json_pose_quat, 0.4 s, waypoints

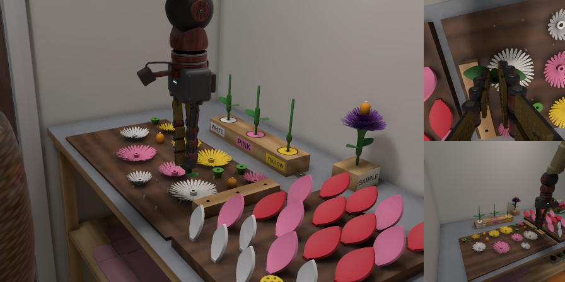R 459 -191 111, 0 0 -100, 48 88 0, 11. Camera -208 -734 489, 75 55 -37, 60 -80 3
{"arm": {"position": [0.459, -0.191, 0.111], "rotation": [0.000, -0.247, -0.969, 0.002], "gripper": 0.011}}

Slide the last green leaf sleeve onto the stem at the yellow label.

{"arm": {"position": [0.592, -0.212, 0.171], "rotation": [0.001, -0.191, -0.982, 0.002], "gripper": 0.008}}
